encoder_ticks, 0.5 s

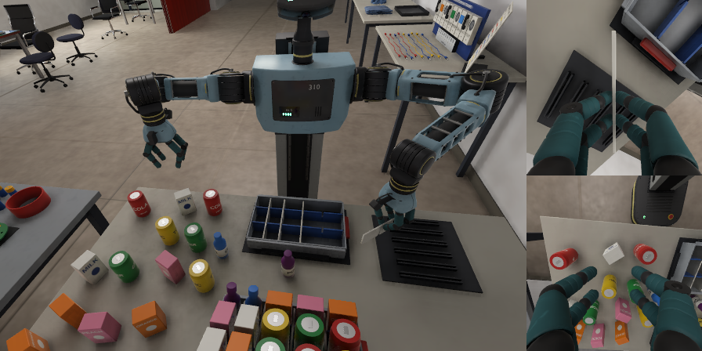R joints 110 96 -87 124 101 -110 -61, 331 -399 230, 0 0 -100, 0 100 0, 45, tips 19 -30 131, 19 31 131, -19 31 131, -19 -31 131. L joints 107 56 -112 110 -84 81 -97, 448 235 110, -1 2 -100, -86 -51 0, 0, tips 18 7 130, 19 -7 130, -19 -7 131, -19 7 130. Torso joints 674. Base. Camera 937 -33 703, -75 -11 -66, -9 99 -6
3299,3144,1056,3454,3198,796,1355,45,19,-30,131,19,31,131,-19,31,131,-19,-31,131,3268,2685,771,3302,1092,2968,940,0,18,7,130,19,-7,130,-19,-7,131,-19,7,130,674,0,0,2048

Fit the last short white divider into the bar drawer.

3300,3145,1057,3454,3199,795,1355,45,19,-30,131,19,31,131,-19,31,131,-19,-31,131,3255,2447,805,3318,1137,2943,1651,0,18,-14,118,19,24,109,-19,25,109,-19,-22,110,673,0,0,2048
